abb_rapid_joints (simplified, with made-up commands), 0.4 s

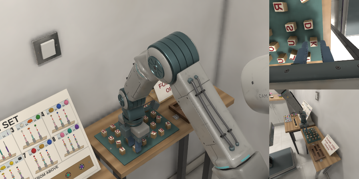R joints -3 41 -9 109 11 32 78, 544 -38 31, -1 0 -100, -100 3 1, 27. Torso joints 526. Base. Camera -171 533 1056, 59 -48 -64, -65 -76 -3
MoveAbsJ [-2.8,40.8,-9.2,108.7,11.3,31.8,77.6], v10, fine, tool0;
g_MoveTo 27.3;
Set_torso [525.6];
Set_base [0.0,0.0,0.0];

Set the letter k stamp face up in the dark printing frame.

MoveAbsJ [-2.7,41.4,-9.1,108.7,11.5,31.1,77.5], v20, fine, tool0;
